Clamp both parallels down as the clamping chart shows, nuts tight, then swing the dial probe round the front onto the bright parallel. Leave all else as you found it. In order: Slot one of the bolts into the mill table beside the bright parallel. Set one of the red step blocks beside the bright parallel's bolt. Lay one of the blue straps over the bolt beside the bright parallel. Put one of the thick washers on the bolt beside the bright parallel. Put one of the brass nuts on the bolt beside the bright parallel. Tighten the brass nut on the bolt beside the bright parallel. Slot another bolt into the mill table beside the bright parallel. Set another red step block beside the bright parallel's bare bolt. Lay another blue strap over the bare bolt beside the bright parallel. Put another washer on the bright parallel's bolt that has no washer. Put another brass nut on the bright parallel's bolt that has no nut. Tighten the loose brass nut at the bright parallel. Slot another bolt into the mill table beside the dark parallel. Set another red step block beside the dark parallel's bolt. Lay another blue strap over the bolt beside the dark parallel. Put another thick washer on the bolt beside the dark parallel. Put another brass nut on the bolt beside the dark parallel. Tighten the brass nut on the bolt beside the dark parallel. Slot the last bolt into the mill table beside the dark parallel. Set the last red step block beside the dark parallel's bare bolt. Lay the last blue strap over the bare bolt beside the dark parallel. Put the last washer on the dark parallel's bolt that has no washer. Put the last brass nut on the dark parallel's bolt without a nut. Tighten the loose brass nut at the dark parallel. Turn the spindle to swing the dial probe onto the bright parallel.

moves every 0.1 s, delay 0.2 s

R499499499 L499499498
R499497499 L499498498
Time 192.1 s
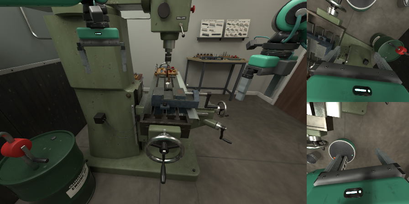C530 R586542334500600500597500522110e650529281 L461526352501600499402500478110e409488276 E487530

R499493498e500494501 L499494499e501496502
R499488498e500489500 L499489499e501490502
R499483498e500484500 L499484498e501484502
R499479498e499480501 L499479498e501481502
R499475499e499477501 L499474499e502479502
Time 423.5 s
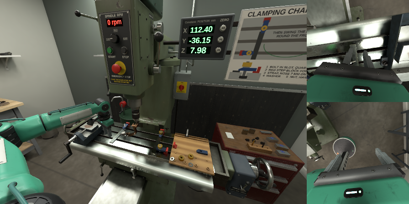C524 R636544243500600500585500447110e645531161 L428624393500600501422499562033e371566323 E532524

L542501463499514499500
L554500471499515499500
L560501476499515500500
L561501479500515500500e529525538
L561500480500516500500e533522539
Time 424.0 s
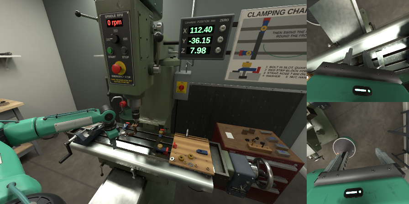C524 R636544244500600500585500447110e644531161 L451624371500600500444499583033e371567324 E532524

L561499481500516499500e541523540
L562500483500515499500e547524540
L563502484500515500500
L563501488500515500500
L562501491500515500500
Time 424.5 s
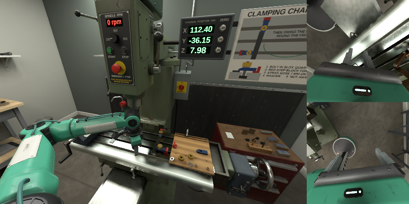C524 R636544243500600500585500447110e644531161 L481625362500600501467500594033e388577341 E532524

L560501494500515500500
L555500497500513499500
L547500498500511499500
L538501500500509499500
L528500501500507500500
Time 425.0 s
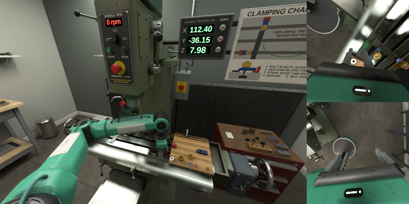C525 R636544243500600500585500447110e644531160 L515626359500600500495500600033e424587358 E532524

L518499500500505500500
L509500500
L502500500501501499500
hold
L499499499
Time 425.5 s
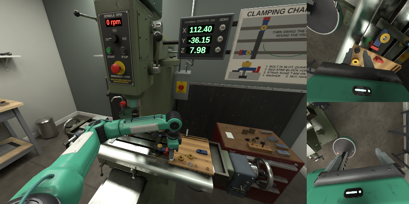C525 R636544243500600500585500447110e644531160 L525626359500600500503500600033e434588360 E532524

hold
hold
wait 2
L498500500
hold
L498500500
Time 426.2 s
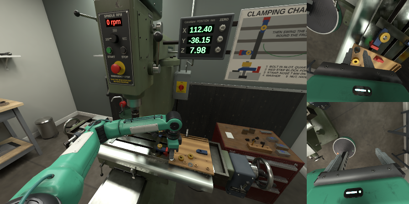C524 R636544243500600500585500447110e644531160 L525626359500600500503499600033e434588360 E532524

hold
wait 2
L500503500496500492500e486501497
L501506499493501483500
L500506499493501482500
L500505499494500484500
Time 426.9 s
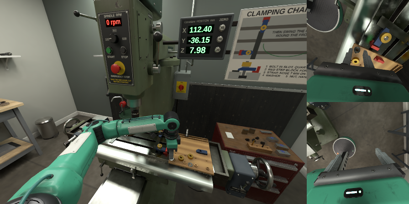C524 R636544243500600500585500447110e643531160 L525627360508600497504503600033e431588360 E532524

L501505499495500488500
L501506499497500493500
L502508499499500497500
L502510499
L501507498
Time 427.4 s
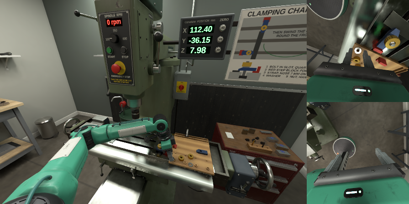C524 R636544243500600500585500447110e644531160 L526631359529595488506511599033e420593355 E532524

L500503498500500500466
hold
hold
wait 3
L498492500501500504500
L495485501504500509500
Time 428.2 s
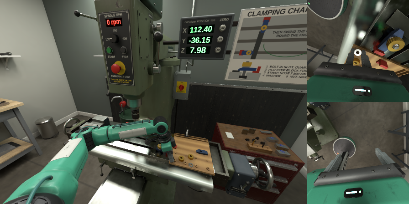C524 R636544243500600500585500447110e644531160 L527633359530595488506510599022e420594354 E532524

L493482501506499515500
L490485500507499518500
L487490500506499516500
L481494499504499511500
L468497498502500506500
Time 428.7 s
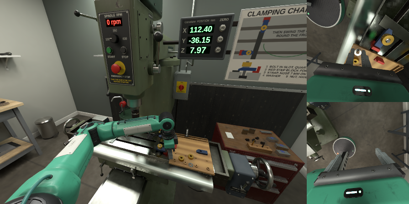C524 R636544243500600500585500447110e644531160 L524627359508600497503503600022e429588359 E532524

L454498498
L444498499
L438498501
L437499504
L437499509
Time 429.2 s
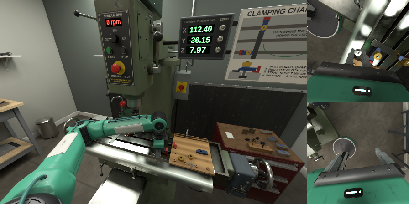C525 R636544243500600500585500447110e644531160 L505626359500600500503500600022e414585355 E532524

L438499512
L438499515
L438499517500501500500
L439499518
L440499519
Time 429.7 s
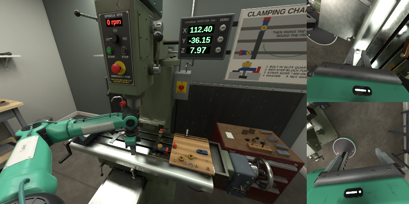C524 R636544243500600500585500447110e644531161 L472625364500600500503500600022e383575336 E532524

L440499520
L443498523
L448498529
L460499537
L475499545
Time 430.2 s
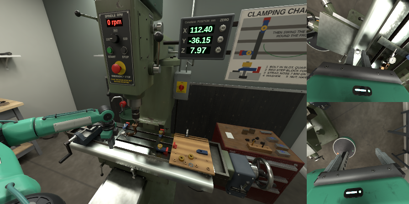C524 R636544244500600500585500447110e645531161 L440625376501600499504501600022e367563318 E532524

L493499551
L507499555501501501500
L517499556e536524543
L523499555e543520545
L530498551
